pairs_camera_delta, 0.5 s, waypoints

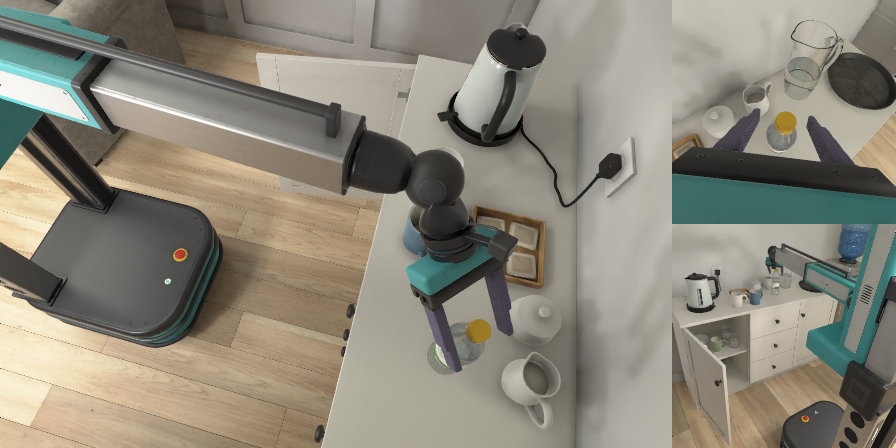R 210 175 627, 34 85 40, -85 46 -25, 88. Camera 1612, 2 -46 -89

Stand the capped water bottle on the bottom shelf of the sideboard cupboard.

position x=+2 y=+35 z=+65 rotation rx=-5.8 ry=-1.6 rz=-13.3
